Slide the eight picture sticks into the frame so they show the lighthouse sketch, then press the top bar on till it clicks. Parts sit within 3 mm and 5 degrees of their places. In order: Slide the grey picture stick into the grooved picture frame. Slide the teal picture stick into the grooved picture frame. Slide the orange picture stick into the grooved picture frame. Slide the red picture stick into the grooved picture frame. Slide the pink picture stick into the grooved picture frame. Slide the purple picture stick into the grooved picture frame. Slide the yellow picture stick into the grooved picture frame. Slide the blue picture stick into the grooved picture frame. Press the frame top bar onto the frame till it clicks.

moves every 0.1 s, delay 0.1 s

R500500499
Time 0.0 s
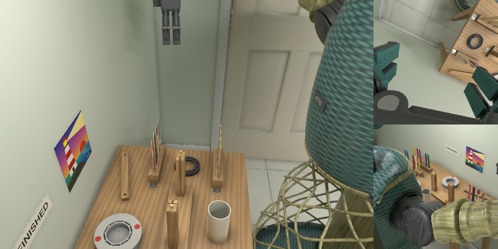C537 R490581476500600500504500400112e568507566

B496500503
B487500511
B474500521
B461499531
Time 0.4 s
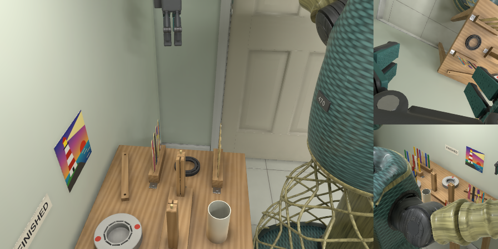C537 R492582474501600500506500400112e568507565

R503497498 B452498539
B444498545
B440497546
R501500500 B437497549
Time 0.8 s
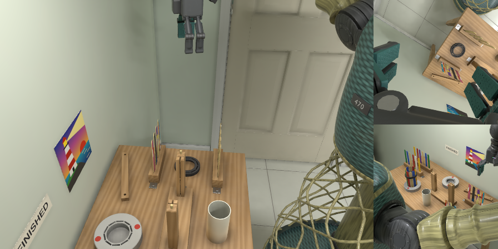C537 R507581458501600500518500402112e570506559

B440497546
B445498541
B453498535
B463499529
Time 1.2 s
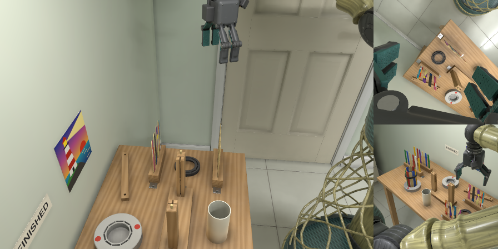C537 R526581443500600500532500405112e574506551

R499501500 B475499518
R499501501 B488500509
hold
hold
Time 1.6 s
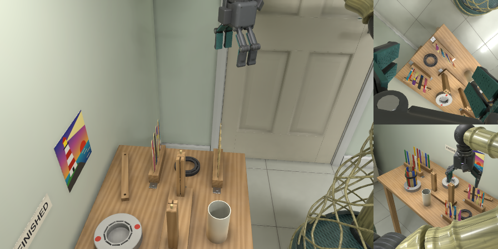C537 R534581439500600500536500407112e577506549

hold
hold
hold
hold
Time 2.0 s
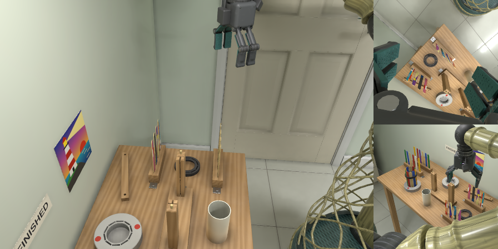C537 R533581439500600500536500407112e577507549

hold
hold
hold
R495503497498506498460
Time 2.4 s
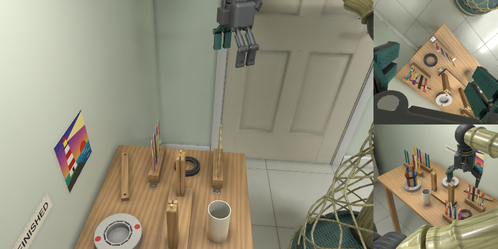C537 R533581439501600500536500407112e577507549

R489507496497511496460
R485510495496515494460
R484510493495517493460
R484510493495517493465
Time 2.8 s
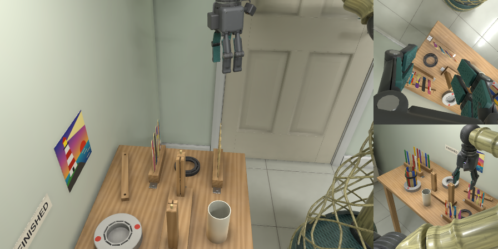C537 R528585437507600494519493402065e575507547

R484511493495517494500e492509498
R483511493494518494500
R483511494494518494500
R483510494495517494500
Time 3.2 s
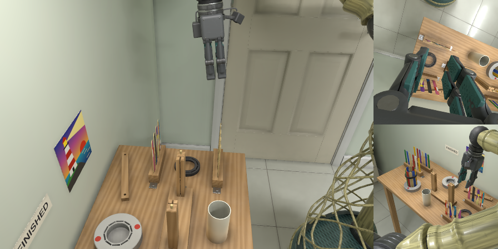C537 R520590434514598483491485402036e571510546

R484510493495517494500
R484510493495517493500
R483511493494517493500e493511500
R483511493494518494500e494512501
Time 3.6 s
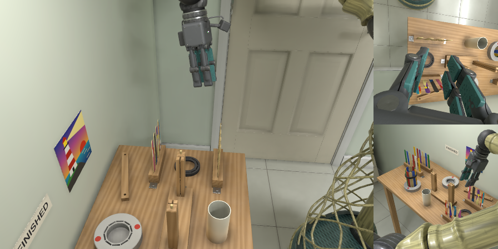C537 R513594432519594472464480409036e568512544

R483511494495518494500e495510501
R484510494495517494500
R483510493495517494500
R483511493495517494500
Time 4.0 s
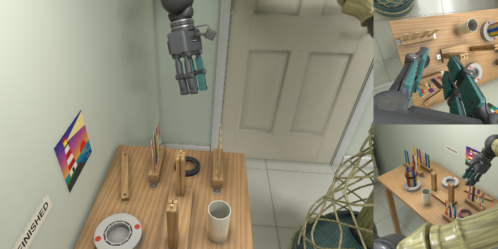C537 R505599429519590460439478423036e566516544

R483510494494518494500
R483510494494518494500
R483511494495518493500
R483511493495517493500e495510500
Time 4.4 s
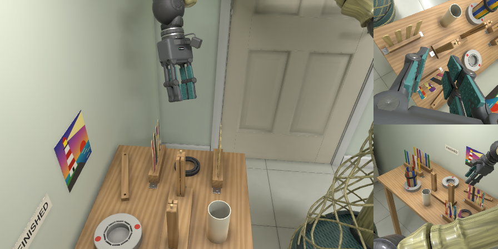C537 R498604427515584448419480444036e564519544

R483510493495517494500
R483510494494518494500
R483510494494518494500
R483510494495517494500
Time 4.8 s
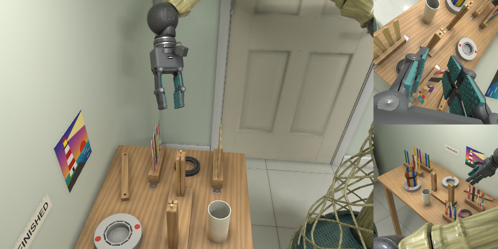C537 R490609424509579439406486469036e561523543

R483511493495517494500
R483513493495518494500e495508498
R483517494495517494500
R485529495495515494500
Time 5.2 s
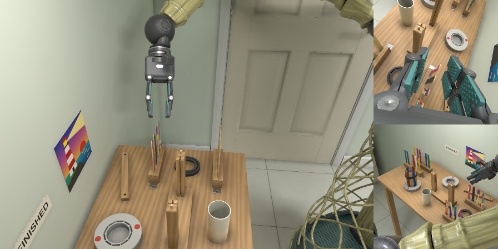C537 R482615422499573432400495496036e559525541

R488539495496513495500
R494538496498508498500
R499529498
R501514500
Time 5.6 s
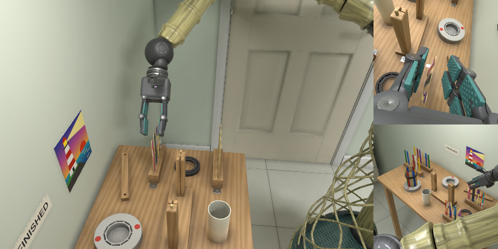C537 R478630420493571430401501511036e554531538

R501504500
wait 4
R501499499
hold
hold
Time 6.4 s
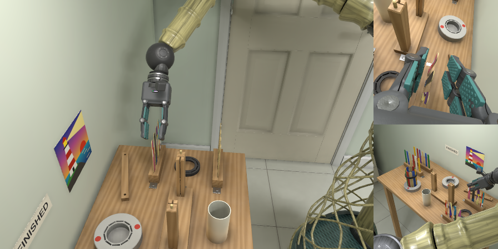C537 R478632420492571430401500511036e553533538

hold
R501500499500500500480
R501500500499500500465
Re501505503
hold
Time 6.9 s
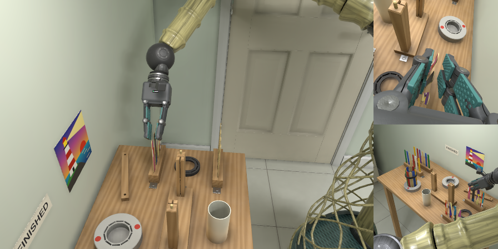C537 R478633420492570429401501511007e553533538

hold
R501498499
R501489499
R501478500e505489502
